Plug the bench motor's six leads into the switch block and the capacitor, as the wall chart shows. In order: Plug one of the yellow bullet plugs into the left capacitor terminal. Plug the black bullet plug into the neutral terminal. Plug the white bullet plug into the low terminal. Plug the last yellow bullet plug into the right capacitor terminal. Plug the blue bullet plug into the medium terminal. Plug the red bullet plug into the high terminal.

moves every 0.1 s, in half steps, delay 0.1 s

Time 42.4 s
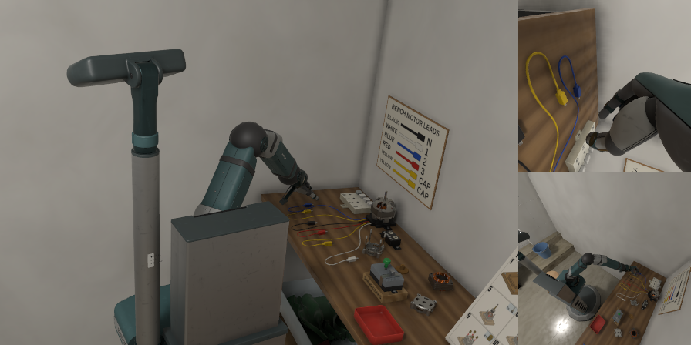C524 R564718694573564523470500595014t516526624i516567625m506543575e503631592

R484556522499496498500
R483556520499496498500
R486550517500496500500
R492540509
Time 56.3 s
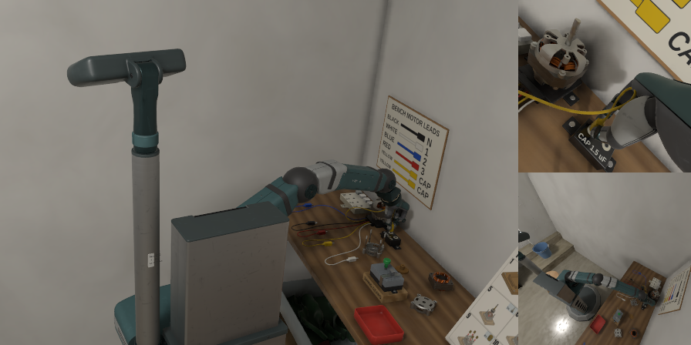C524 R630725662494599510589501546000t514536624i516557626m507544566e539658588

R503512495511516507500t505530486i506470484
R501516498m500501498
R499520498
R500526500
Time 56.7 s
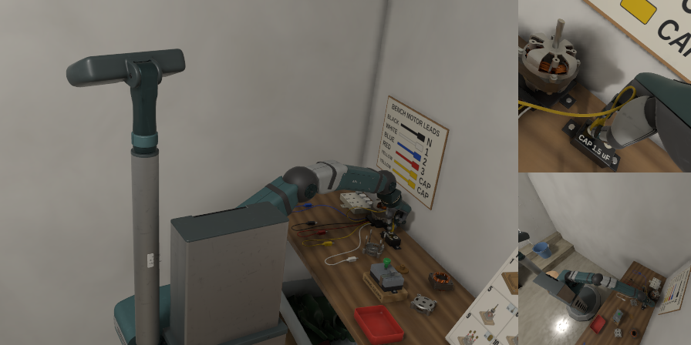C524 R630725661492598517593501538000t513537624i516557625m507544564e539657587

R500532500499500502500
R500536500
R500536500
R499536498
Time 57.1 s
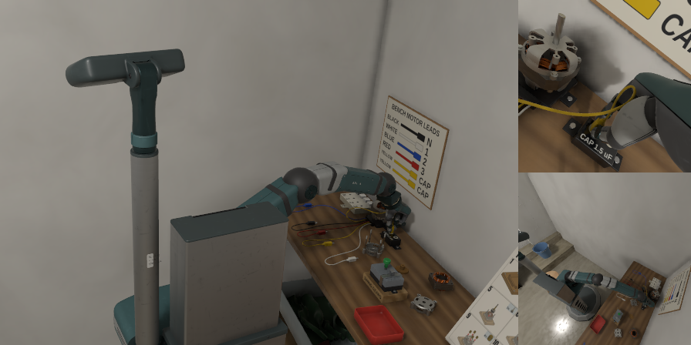C524 R630727661492598517593501538000t513536624i517556625m507545563e539658587

hold
R500536500
hold
R498536499
hold
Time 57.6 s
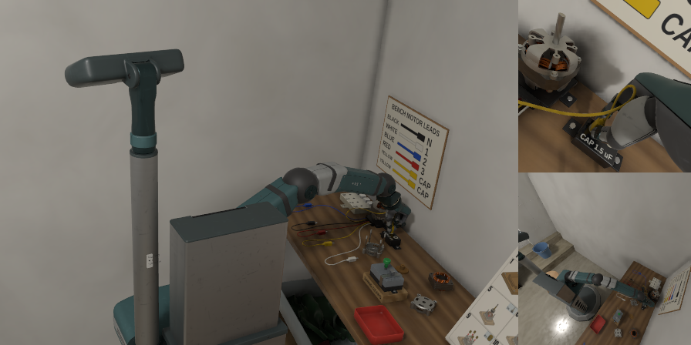C524 R630727661493598517593500538000t513536624i517556625m507545563e539658587

hold
R498526499
R498516499
R499508498
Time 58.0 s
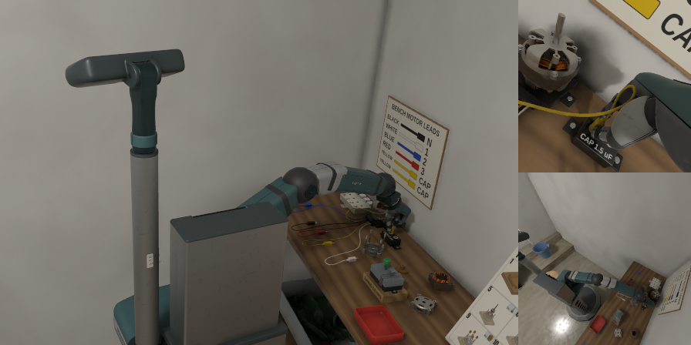C524 R630727661492598517593501538000t513536624i517556625m507545563e539658587

R499502498
R498498499
R498496499
R499496498
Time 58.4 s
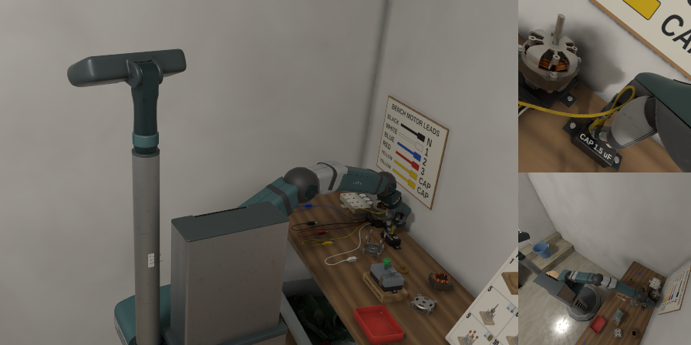C524 R630726661491598516593502538000t513536624i517556625m507545563e539658587

R499496498
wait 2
Rt506527488i505473487
R498498499t504515495i502486494m500501503
Rt503500499i500501499m500497506
Rt502494501i499507500m500499506
Rt503493501i499507500
Rt502494501i499506500m500500502
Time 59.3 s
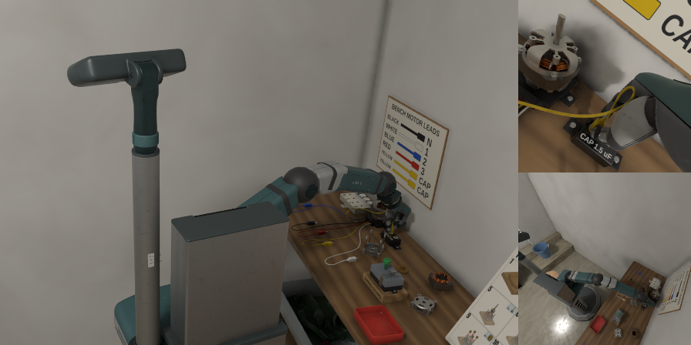C524 R630726661491598516593502538003t514533624i516561625m507543569e539658587

Rt500498500i499502500m500500502
R502492499m500500502
R503470495i500499500m500500502
R501448489499500498500t500496500i500503500m500500502
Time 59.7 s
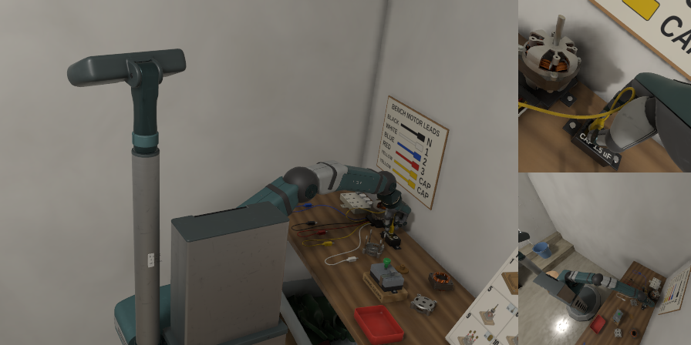C524 R630725661491598516593502538009t515530624i515564625m507543571e539657587

R492434486499496496500m499500502
R474436483496488493500m499500502
R445446483491476484500
R422466490487464477500
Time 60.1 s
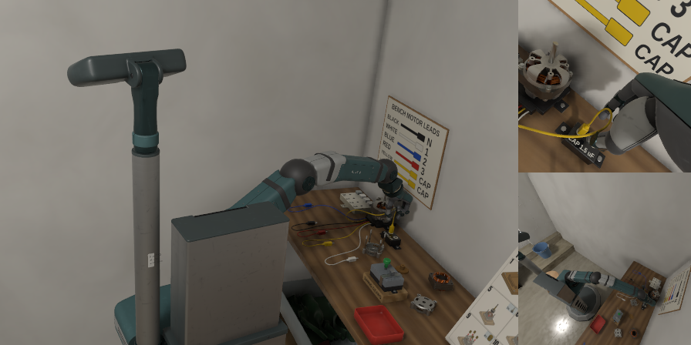C524 R627712658495599513590499543014t515526624i515567625m506543574e532644583

R412490508483454472500
R411508525480448468500
R414516532481448466500
R414518534481448466500
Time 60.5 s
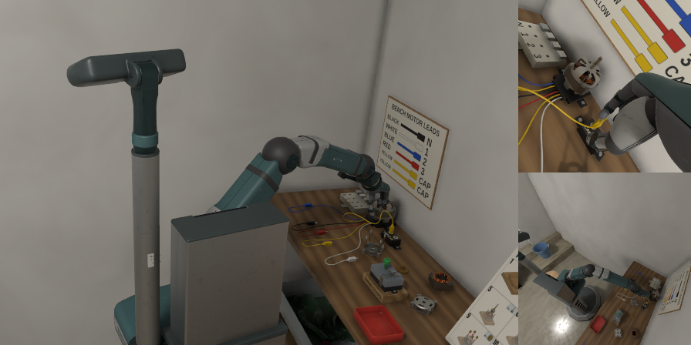C524 R609710660515599502568488573014t515526624i515567625m506543574e520632580

R414520534481450466500
R415522536483450463500
R414522534485450463500
R414520532484452461500
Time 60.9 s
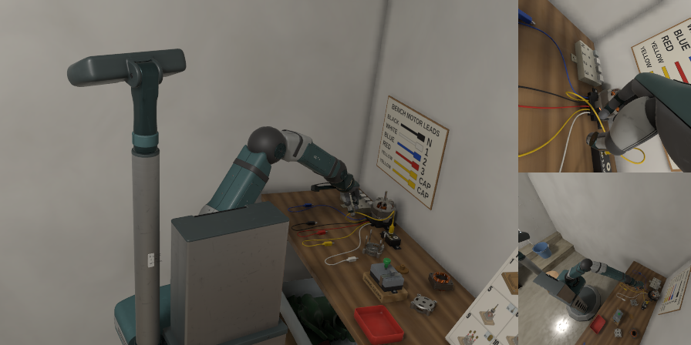C524 R592714667541591501531485594014t515526624i515567625m506543574e511627581

R416522532484452461500
R418522531486454460500
R423522530488458462500
R434516524490464467500
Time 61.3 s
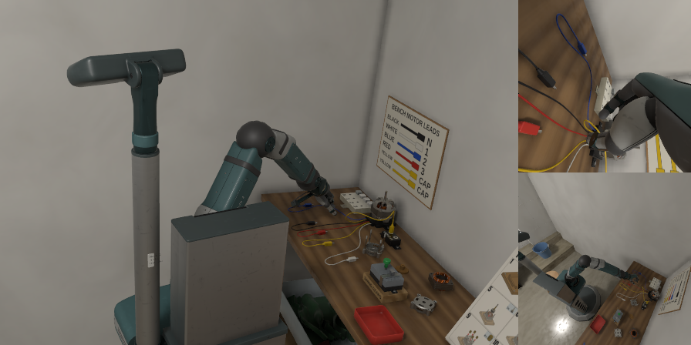C524 R575718674565575510493493600014t515526624i515567625m506543574e505625583

R451512519492474475500
R468508512495484485500
R485504507
R496502501499498498500
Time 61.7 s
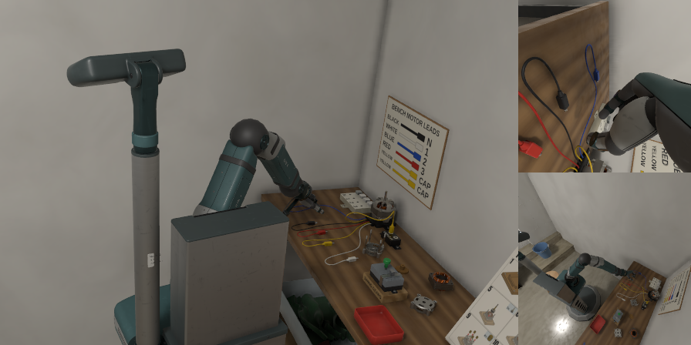C524 R567720677574565518477500597014t515526624i515567625m506543574e503625584

hold
R498500501
hold
hold
hold
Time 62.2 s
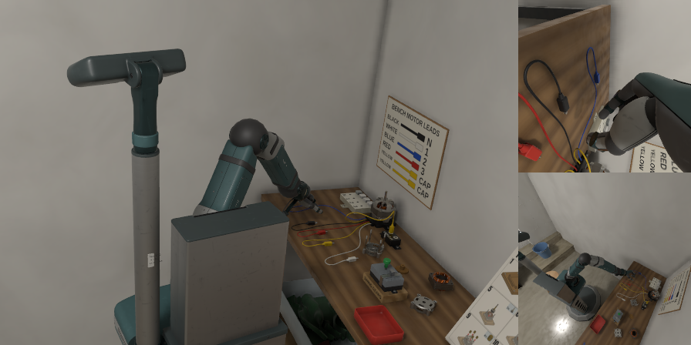C524 R566720678574564518476500597014t515526624i515567625m506543574e502625584

hold
R490516503
R482534503500498500500
R478548503500496500500
R480552502
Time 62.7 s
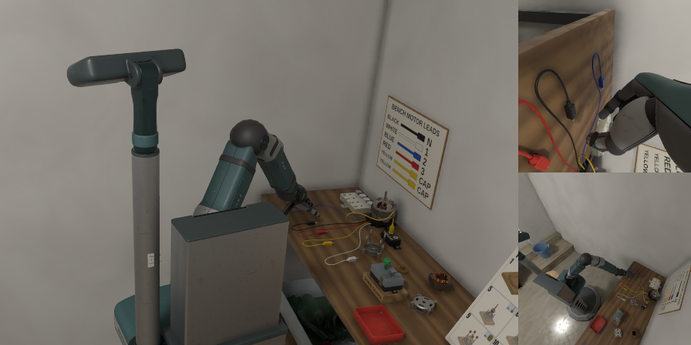C524 R563726678574564520474500597014t515526624i515567625m506543574e503627587

R486544502500498500500
R494534500
R498518499
hold
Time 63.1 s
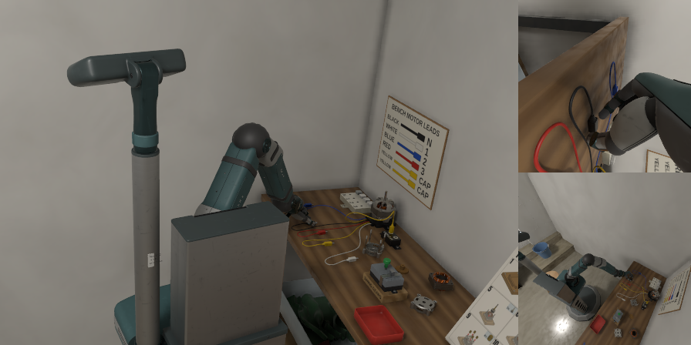C524 R562734678574564520473500596014t515526624i515567625m506543574e505630590

hold
R500500500t500505500i500496500
R500502500t500506499i500496499
R500504500t500504500i500496500
R500504500t500505499i500495499m500500499
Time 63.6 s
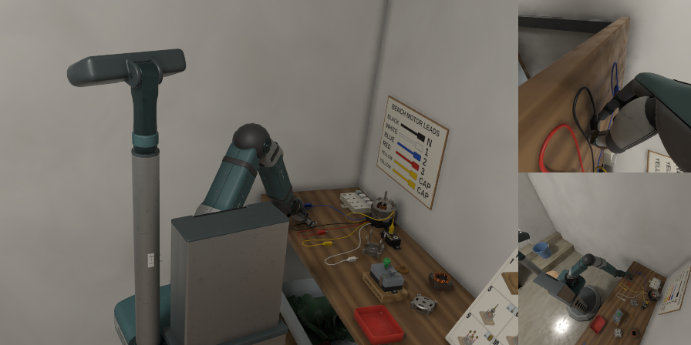C524 R562734678574564520473500596008t515531624i515564625m506543574e505630591

Rt500503500i500498500m500501500
R500502500t500503500i500497500
Rt500502501i500498501
Rt500503501i500497501m500500501
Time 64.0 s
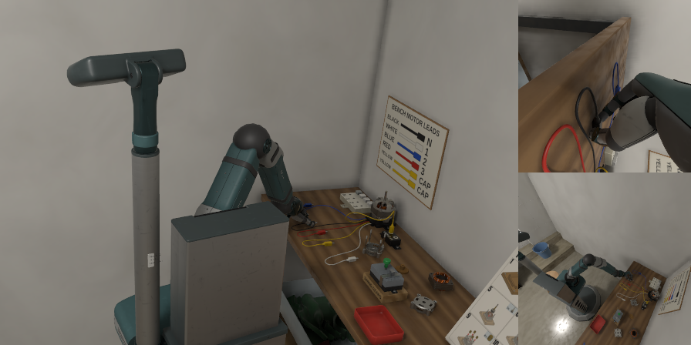C524 R562735678574564521473500596004t515534624i515561625m506544574e505631591

Rt500504500i500496500
Rt500506500i501494500
Rt501505498i501494498
Rt501512495i502487495m500500497
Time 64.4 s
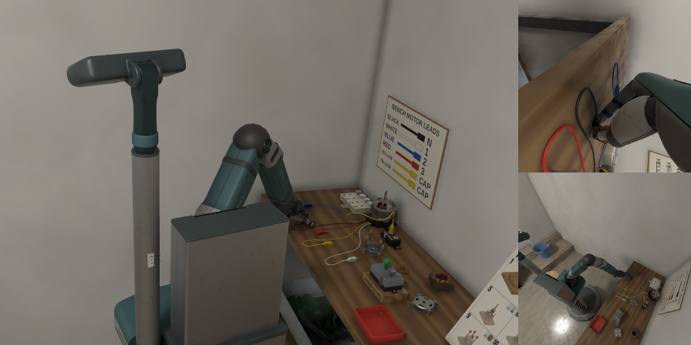C524 R562735678574564521473500596001t515536625i516559626m506544575e505631591

Rt502520492i503480491
Rt502515494i503485494m500500497
Rt501513496i502487496m500500497
Rt501509497i501491497m500500497
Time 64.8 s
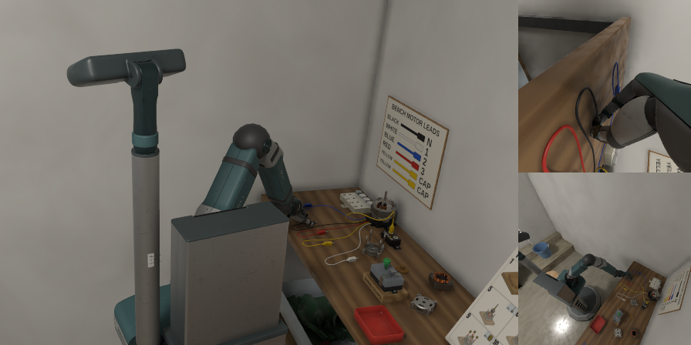C524 R562735678574564521473500596000t515536624i516558625m506544571e505631591

Rt501512497i502489496m500500497
Rt502514496i503486495m500500497
R501498502501502502500t502517494i503483493m500500497
R502480501504506507500t502519493i503481493m500500497
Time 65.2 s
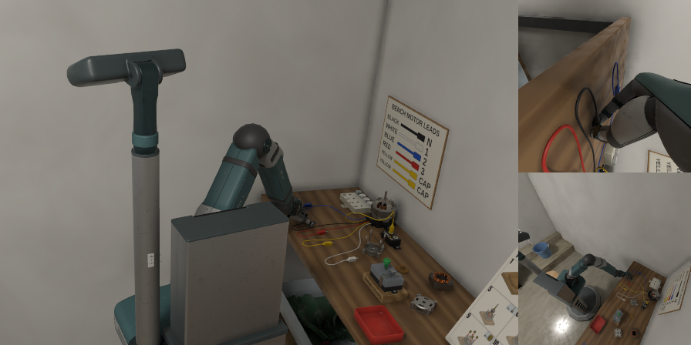C524 R562735678573565520474500596000t515536624i516558626m506544568e505631591

R505462503507512515500t502517494i502483494m500500497
R511448507513520528500t502510497i502490497m500500497
R517446509517530537500t502509497m500500497
R522454512524534543500m500501498
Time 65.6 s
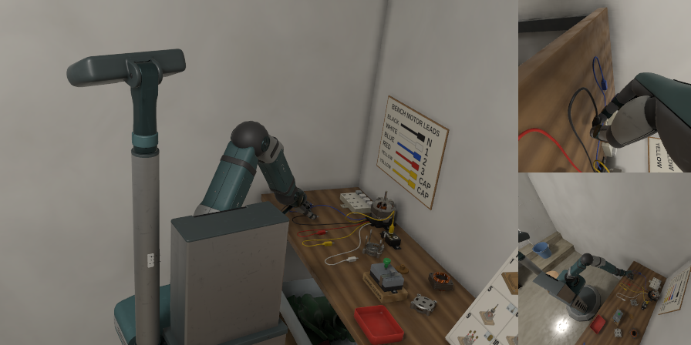C524 R564725679563576517489487599000t515536624i516558626m506544564e503627586

R523466514525538547500
R523474514525538547500t501510497
R525478513525540547500
R526478511527540546500
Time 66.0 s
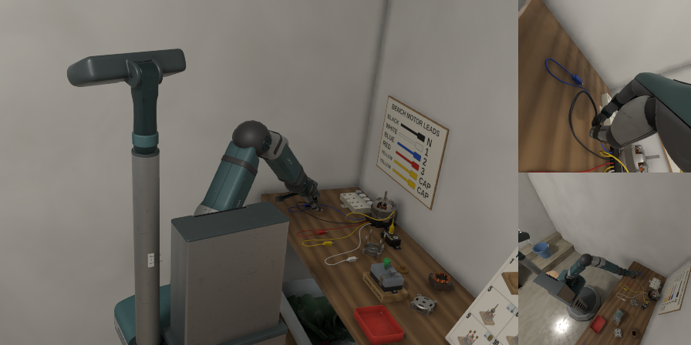C524 R568720682538591518525471592001t515536624i516558626m506545563e505627585

R524478511526540544500
R524480511526540544500
R526480511526540544500t502511496
R526480509528540544500t502513495i501488495
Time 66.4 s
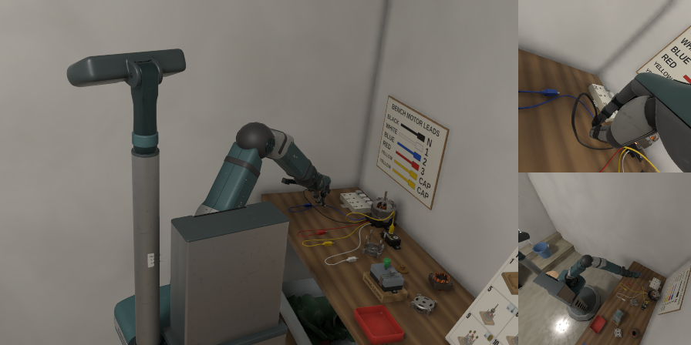C524 R572715685513595529561470573001t515536624i516558626m506545563e507628585

R524480510528540544500t502515495i502485494
R524482510528540544500t503517494i503484493
R523482508527540542500t502515495i502486495
R523484508527540542500t502517494i502484494
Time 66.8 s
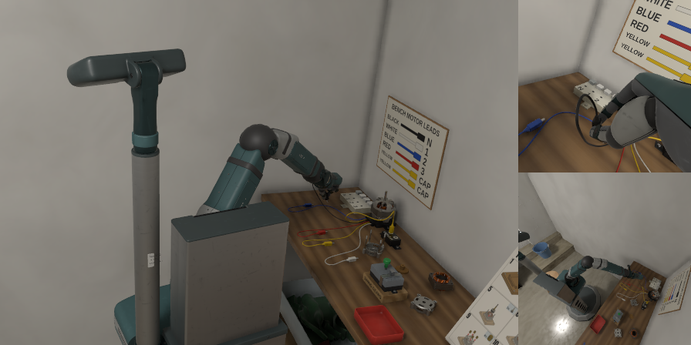C524 R576711688495588547587481545000t515536624i517557625m506545563e509629586

R521486508524538539500t503519493i503482493
R517488507520530532500t503521492i504480491
R511490503515522521500t503518494i503483493
R506494500507512510500t502511497i498488496m500500499
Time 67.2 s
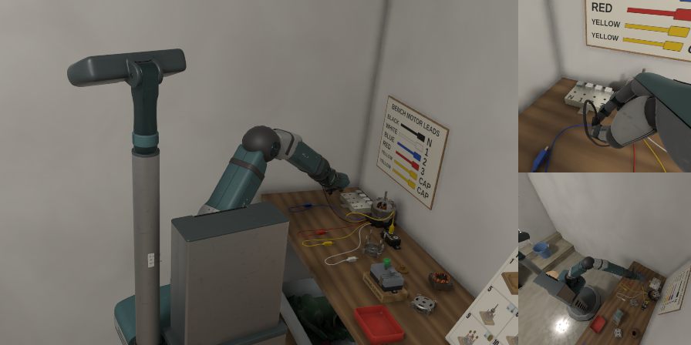C524 R579708690487577562598499522000t514537624i522557626m506545563e511630586

Rt504509498i496491497
Rt505510497i499491497
hold
R500500500500500500500t500511497i501489497
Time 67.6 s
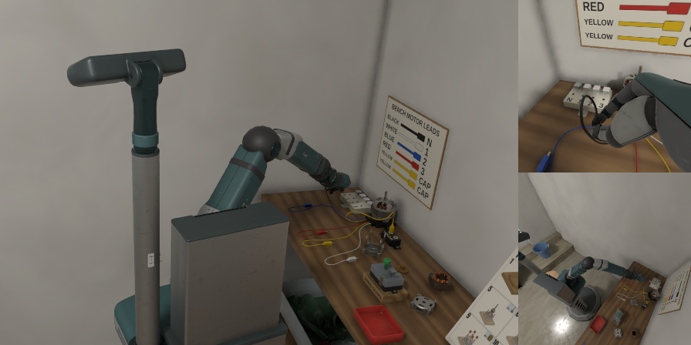C524 R580708690487577563598500521001t517536625i516558626m506545562e511630586

hold
hold
hold
Rt501512497i502488496
